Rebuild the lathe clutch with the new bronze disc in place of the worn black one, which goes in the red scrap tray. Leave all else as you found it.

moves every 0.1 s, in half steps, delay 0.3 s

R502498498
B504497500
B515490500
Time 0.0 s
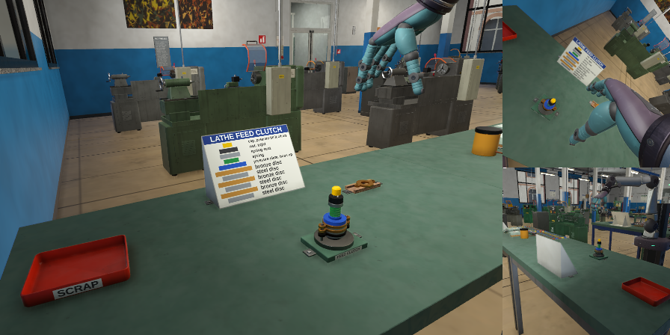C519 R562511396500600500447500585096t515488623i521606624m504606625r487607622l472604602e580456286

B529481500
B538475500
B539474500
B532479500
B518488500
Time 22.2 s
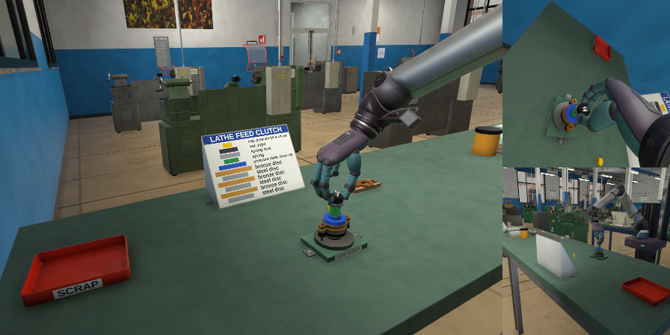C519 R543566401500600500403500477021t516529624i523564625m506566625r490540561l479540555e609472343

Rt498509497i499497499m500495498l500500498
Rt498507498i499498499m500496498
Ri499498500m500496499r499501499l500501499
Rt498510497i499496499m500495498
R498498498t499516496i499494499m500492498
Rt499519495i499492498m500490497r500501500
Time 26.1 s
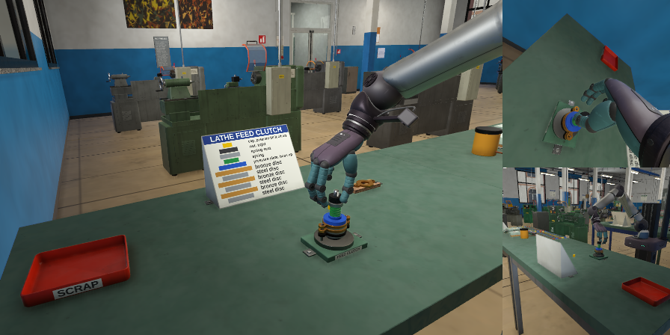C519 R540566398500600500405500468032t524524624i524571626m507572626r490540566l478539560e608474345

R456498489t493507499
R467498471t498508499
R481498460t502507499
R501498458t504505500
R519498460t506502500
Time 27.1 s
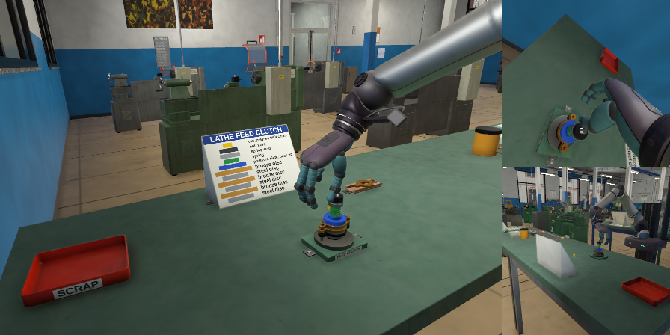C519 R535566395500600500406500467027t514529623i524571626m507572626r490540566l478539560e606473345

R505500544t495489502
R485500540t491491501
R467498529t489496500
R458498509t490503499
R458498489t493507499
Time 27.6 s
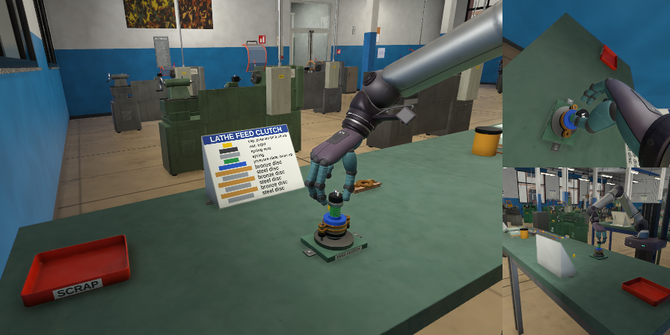C519 R540566400500600500405500468039t523517625i524571626m507572626r490540566l478539560e608474346

R469498471t498509499
R483498460t502509499
R503498456t505507499
R521498460t507505500
R535498471t510502501
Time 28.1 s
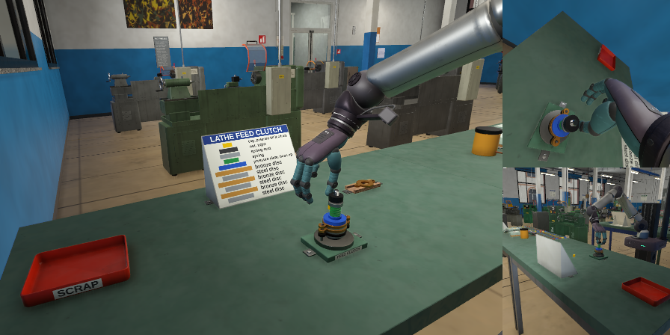C519 R533566401500600500406500467038t508519624i524571626m507572626r490540566l478539560e605476349

R544498489t509498501
R542500511t507495502
R535500529t504491502
R519500540t501490502
R503500544t496489502
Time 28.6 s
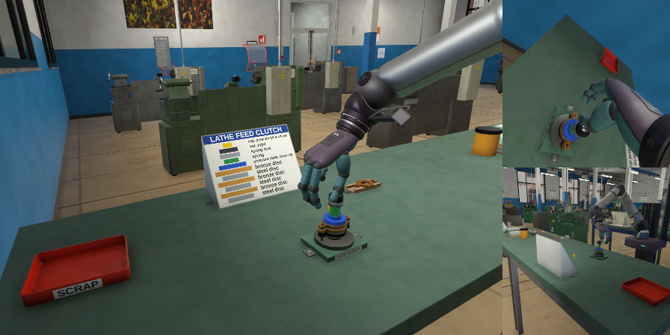C519 R537565395500600500406500467026t516531623i524571626m507572626r490540566l478539560e606472344

R483500538t492490501
R467498529t490495501
R458498509t489502500
R458498489t491508499
R469498471t494512499
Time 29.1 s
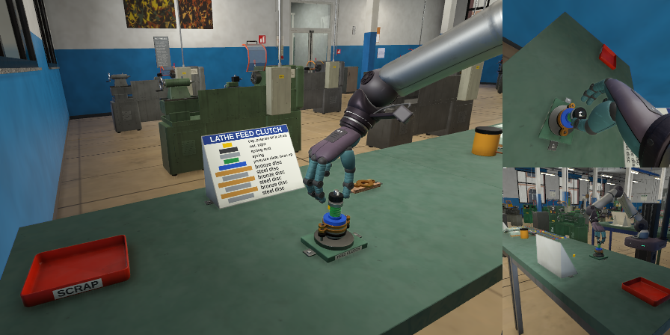C519 R539565402500600500405500468043t522513625i524571626m507572626r490540566l478539560e607475347

R483498458t500513499
R503498456t505512499
R519498458t508509499
R535498473t511504500
R544498491t510499501
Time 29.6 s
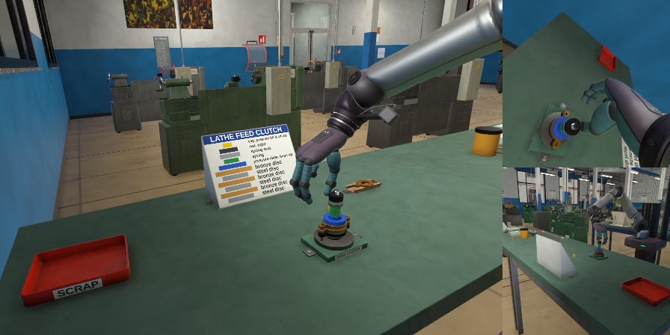C519 R533565399500600500406500467035t505521624i524571626m507572626r490540566l478539560e605475348

R542500513t507496501
R535500527t503493502
R531498535t500490502
R527498535t496489502
R519498526t492489502
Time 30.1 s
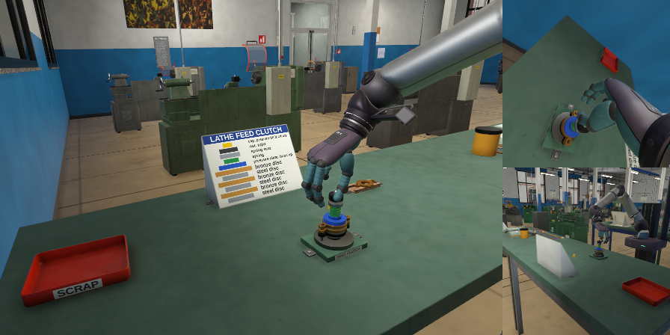C519 R539565396500600500406500467025t520531622i524571626m507572626r490540566l478539560e607472344

Rt491493501
Rt496500500
R502498498t499508500i500493500m500494500
hold
Rt500507499m500495499
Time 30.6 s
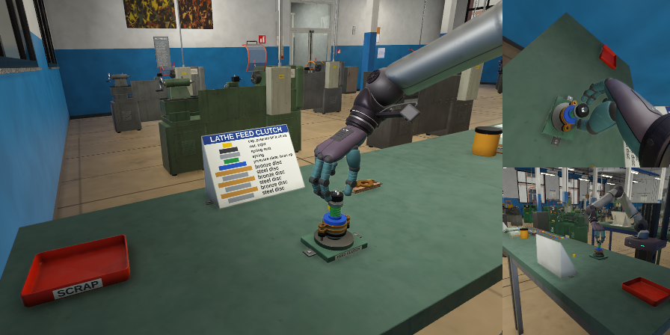C519 R543565401500600500405500468038t515519625i524571626m507572626r490540566l478539560e609474346

Rt500506499i499496499m499497499
Rt501510497i499494498m499495498r500500498l501500498
Rt501515496i499492497m500493497r500500497
Rr500500497l501500497
Rt501515496i499492498m500493498r500500497
Rt502519494i498490497m499491497r500500497l501500498
R500494498t502527491i497486496m499488496r500500497l500500498
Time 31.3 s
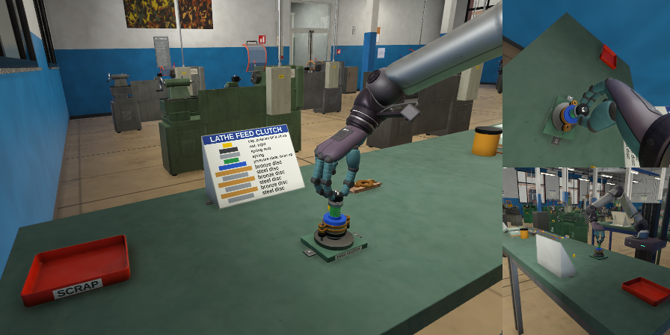C519 R543565401500600500405500467022t515527624i524564625m506565625r490540564l479539558e609474346

R500490498t502528490m500488495r500500497l500500498
Ri498485495m500487495l500500498
Rr500501497l500501498
hold
hold
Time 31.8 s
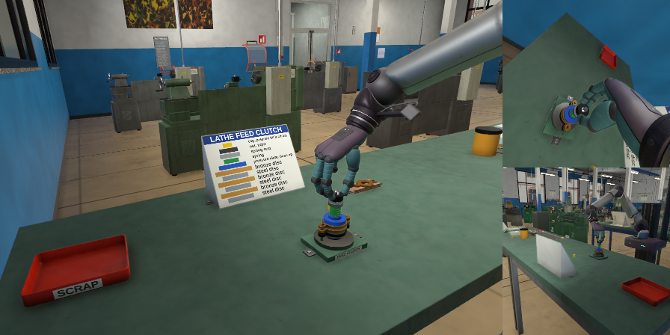C519 R543564401500600500405500467021t515528624i524564626m506565625r490540560l479539554e609474346

R500498498t501515496i498492498m500493497
R498504498t500499500i499500500m500499500r500499501
R490506502t500498500i500502500m500502500
R480506506t500497500i500504500m500504500r500500501
R468504511t500496500i500508500m500507500r500500502l500500502
R458502509t499498499i500506500m500505500l501498503
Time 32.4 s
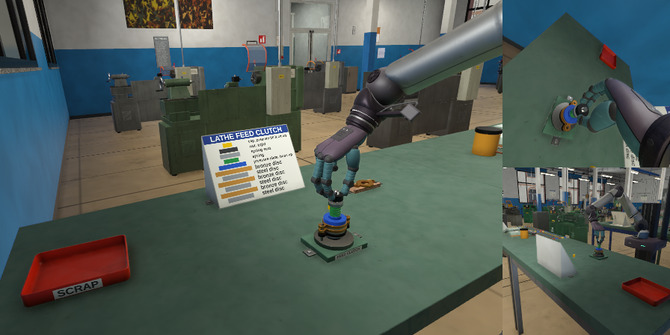C519 R543565401500600500405500467024t515526625i524564626m506565626r490540558l479540553e609474346

R454500499r500501504l501498503
R456500485r500500504l501498503
R467498469t501508499r500500504l500500502
R479498458t503509500i499500500
R499498454t506509500r499500502l500500501
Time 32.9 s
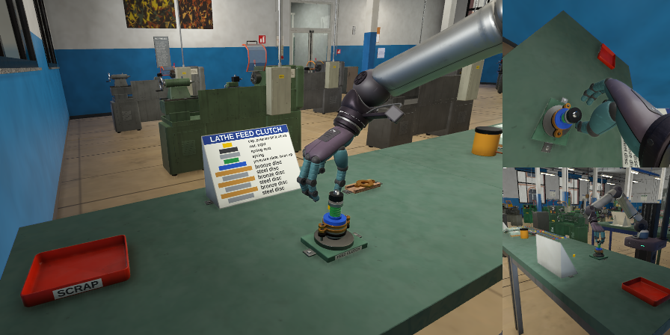C519 R536565403500600500405500468042t513514624i524572626m506571626r491540562l479538556e606476349

R517500456t509507500l500500501
R535502469t510502501l500500501
R544502487t507498501l500501501
R542502509t504496501
R533500525t501494501
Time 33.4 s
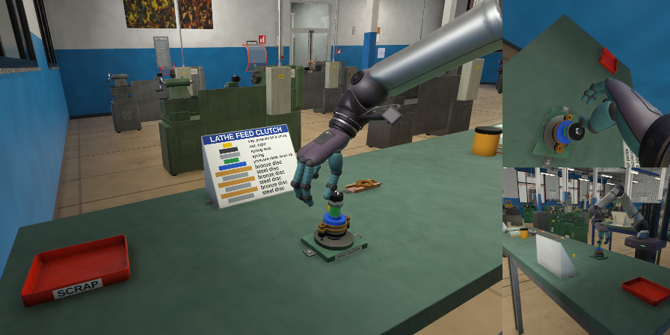C519 R534565396500600500406500467029t514528623i523572626m506572626r490540565l479538558e605473346

R517500536t498494501
R503500540t495493501
R483500538t491493501
R467498529t489497500
R456498509t489503499
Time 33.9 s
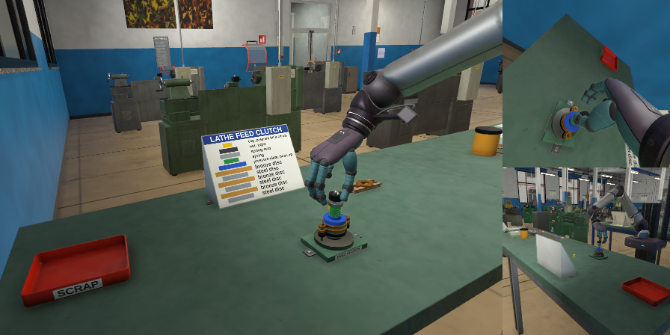C519 R540565398500600500405500468032t526524624i523572626m506572626r490540566l478539559e608473345

R456498487t492507499
R467498469t496510499
R481498458t500509499
R501498454t504508499
R519498458t508506500
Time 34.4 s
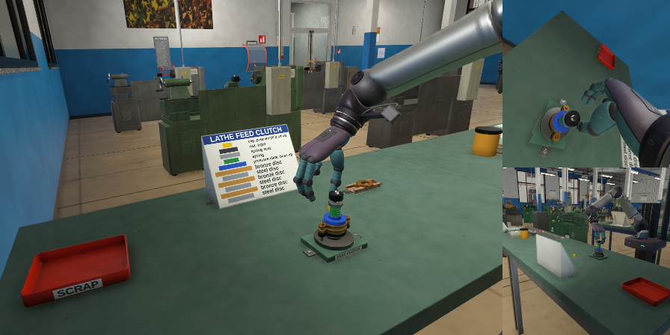C519 R534565402500600500405500468040t509516624i523572626m506572626r490540566l478539559e605476350

R535500471t510502500
R544500489t509497501
R542502511t507493502
R535502525t504490503
R531500535t500488503
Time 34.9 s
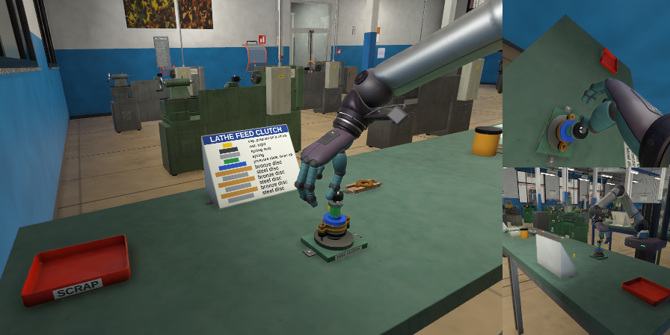C519 R535565395500600500406500467025t513531622i523572626m506572626r490540566l478539559e606473345

R529498535t495487502
R519498524t492490501
Rt494497500
Rt497503500
Rt499508500i500494500m500494500
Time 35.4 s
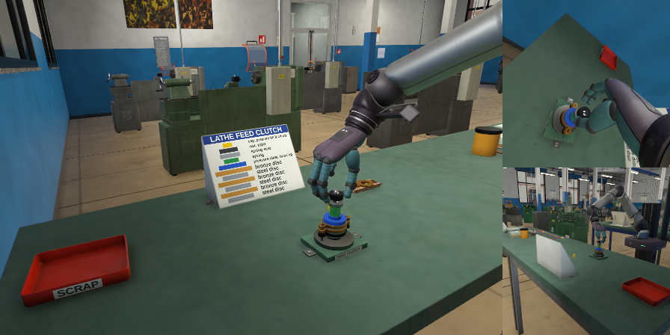C519 R542565400500600500405500468037t519520625i523572626m506572626r490540566l478539559e608474345

hold
Rt500507500i500494500m500495500
Rt500506499i500497499m500498499
Rt501512496i500494498m500494497r500501498l500500499
Rt501514496i499494498m500493497r500500497l501500497
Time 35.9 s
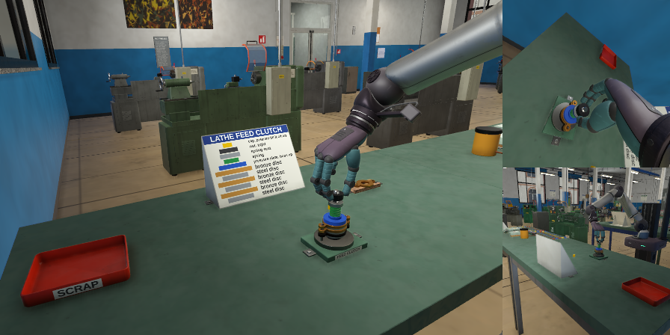C519 R543565401500600500405500467027t515525625i523566626m506567626r490540566l478539559e609474346

R500498498t501515495i499493498
R500494498t502519494i499491497m499491497r500500497l501501497
R500490498t502520494i499490497r500500497
Rt502521493m499490496l500500498
Rt502524492i498489496m500489495r500501497l500500498
Rt502527491i498487496m500488495l500501498
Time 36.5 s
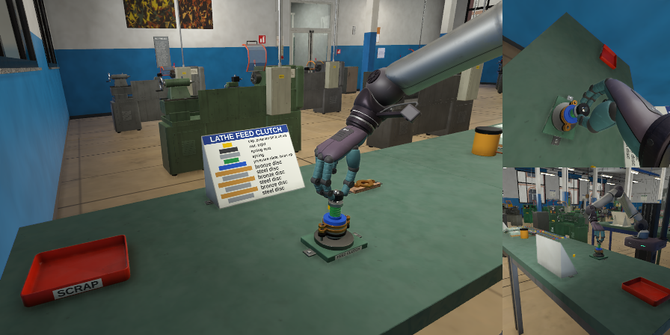C519 R543565401500600500405500467022t515528624i524564625m506565625r490540562l479540556e609474346

Rt502527490r500501497l500501498
Rt502528490i498486496m499487495l500501498
Rr500501498
R500494498t501514496i498493498m500493498r500501500
R500498498t500500499i500501500m501500500r500500501l500500501
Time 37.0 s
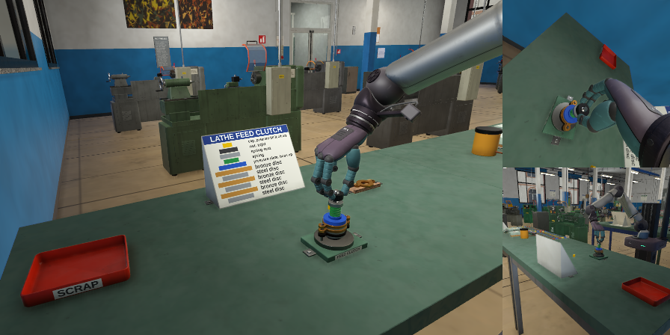C519 R543564401500600500405500467021t515528624i524564625m506565625r490541558l478541553e609474346

R494500500t500498500i500502500m501503500
R486502504t500497500i500504500m500504500
R474504507t500496500i500506500m500506500r500500502l501499502
R462502511t499497500m500504500l501499504
R454502505r500497504l500500503
R454500493t499503499r500498504l500500503
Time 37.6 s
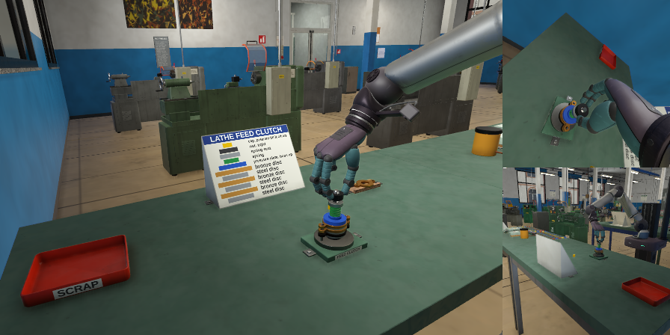C519 R542564401500600500405500467028t516524625i524566625m506567625r490541558l478541552e608475346

R461500477t500507499i499500500
R473498461t502509499r500500502l500500502
R491498454t505510499r500500502
R511500452t508508500l500500501
R531500465t507503500r500501502l501499502
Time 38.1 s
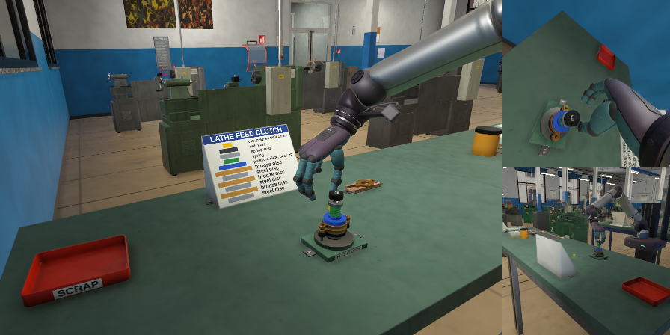C519 R534565403500600500405500467040t511516624i524571626m506571625r490539563l478540557e605476349

R540500483t504500501
R542500503t502498501
R536500519t500496501
R531500529t498495501
R527498533t496495501
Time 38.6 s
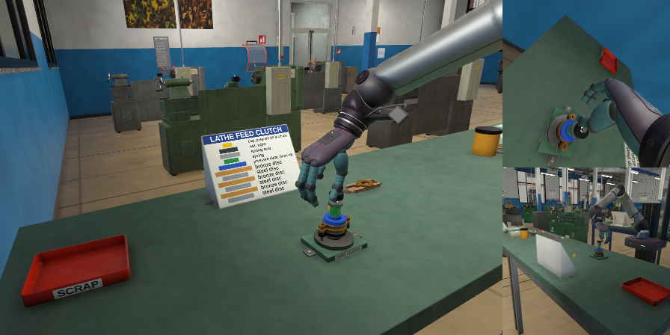C519 R536564395500600500405500467028t518528623i523571625m506571625r490540566l479540559e606472344

R521496528t493495500
R512498516t493498500
R506498506t497499500
Rt499501500
Rt501507500i500495500m500495500
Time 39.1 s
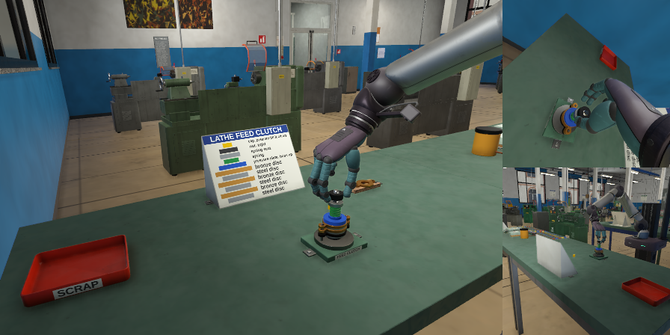C519 R542564400500600500405500468034t517522625i523571625m506571625r490540566l479539560e609474345

hold
Rt501506500i500495500m500495500
Rt501507498i500497499m500497499l500500499
Rt501517495i499493498m500493497r500500497l500500498
Rt502526491i499488496m499488495l500500497
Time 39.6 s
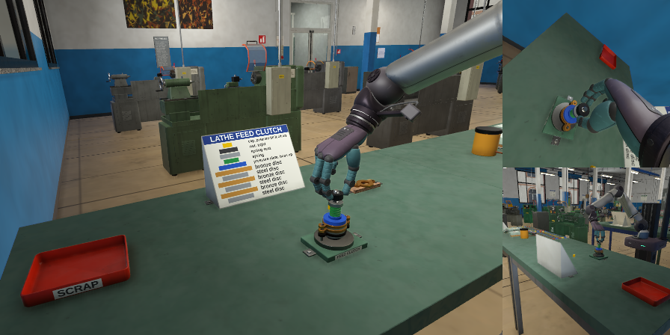C519 R543564401500600500405500467027t515526625i523567626m506567625r490540566l479539560e609474346

Rr500500497
Ri498488496m499487495r500500497l501501498
R498496498t502526490i498487496r500500497l501501498
R500492498t502527490r500500497l500501498
R500490498m500487495r500500497l500500498
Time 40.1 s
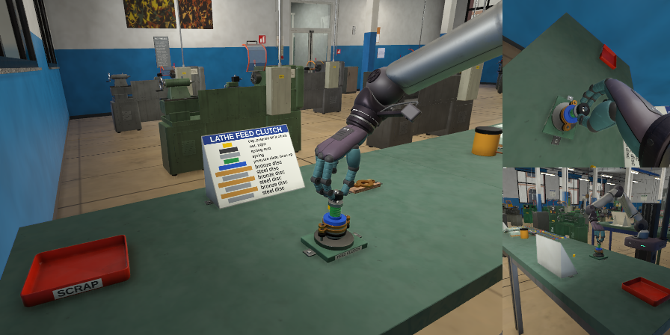C519 R543564401500600500405500467022t515529624i524565625m506566625r490540563l479540557e609474346

Rl500500498
Rr500501498l500501498
hold
hold
R500480498t503524491i497488496m500488495r499501499l500500498
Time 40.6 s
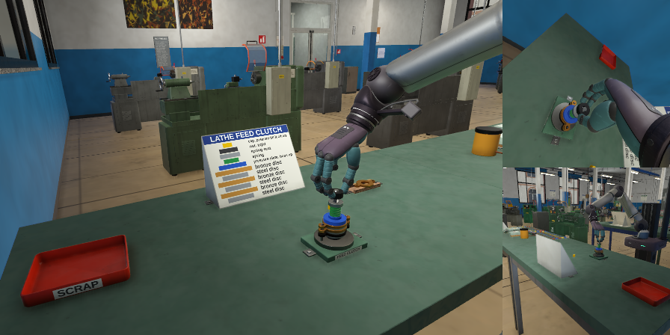C519 R543563401500600500405500467021t514529624i524565625m505565625r490540559l479541554e609474345

R500462498t503522493i498489497m500489496
R498440500500502500500t503521493i498490497m501490496r500501499
R496434506500506500500t503520493r500501499
R489444526500520500500t502519494i498490497m500490496r500502499
R483462548500536500500i498491497
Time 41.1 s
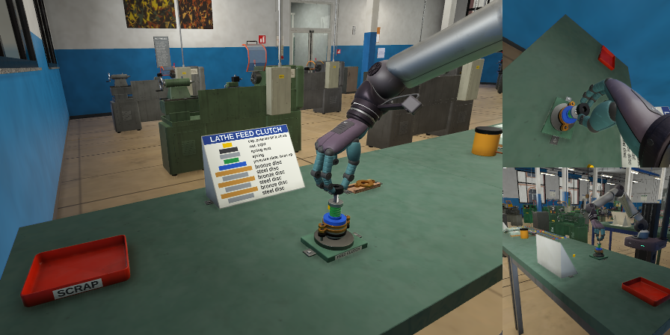C519 R543560401500600500405500468021t515529624i524565625m505566625r490541557l478542551e608473344

R472480573500554500500t502519494m500491496
R466492591500568500500t502518495
R462498603500578500500
R462506605500582500500i499491498
R464520597502584500500
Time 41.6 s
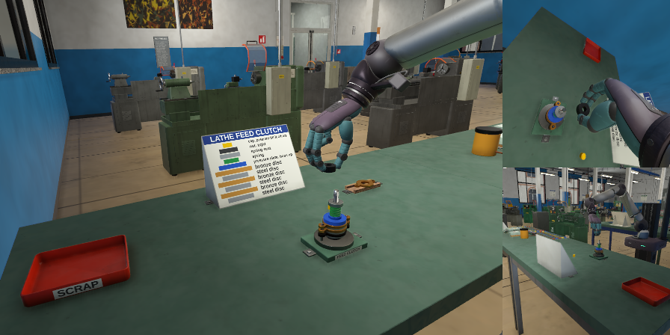C519 R540551410500600500401500489022t515529624i524565625m506566625r490543556l478542550e605471342

R468538585502584500500
R474562567502582500500
R481584552502580500500
R489602532504574500500
R494614518504568500500
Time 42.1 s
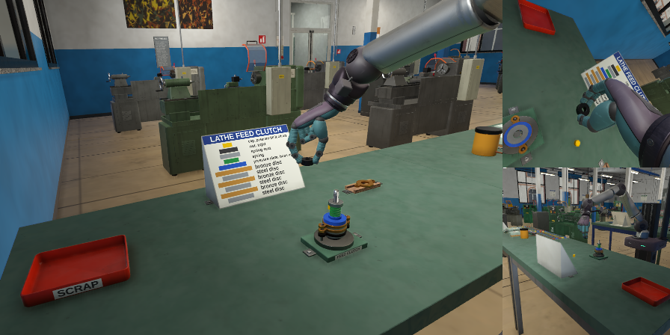C519 R532555430500600499411501545022t515528624i524565625m507566625r490543556l478542550e596472347

R498618506502564500500
R500618500502560500500
R502604498502550498500
R504584496502540498500
R504556496502526498500
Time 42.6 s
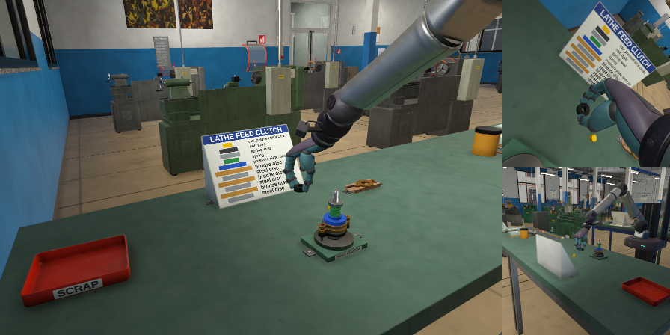C519 R529577436499600499444500583022t515528624i524565625m507566625r490543556l478542550e580473350

R504536498
R502520498
R502510498t502514496i498494498m499494498
Rt501505499i499498499m500498499
R502500498t500499500i500501500m500501500
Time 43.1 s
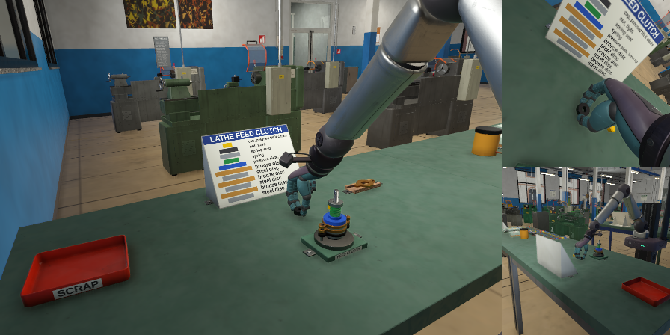C519 R529591436500600500464500593022t515528624i524565625m507566625r490543556l478542550e564477353

Rt500497500i501503500m501503500
Rt500495500i500505500m500505500
Rt500493500i500507500m500507500r500498504l500499503
Rt500495500m500504500r500499503
Rt500498500i500502500r500498506l501498506
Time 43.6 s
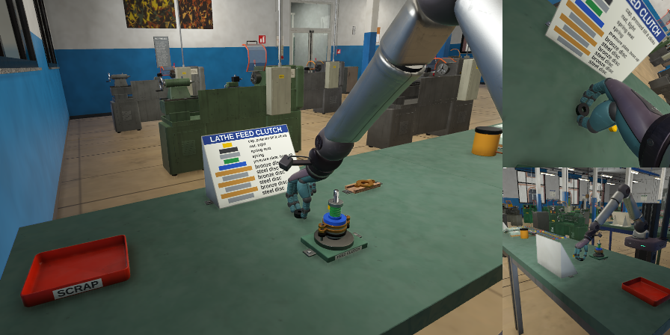C519 R530592436500600500464500593028t515525624i524567625m507569625r490543556l478542550e563478353

Rr500499504l501499503
Rr500500504
Rr500500502l500500502
Rr500500502
Rr500500502
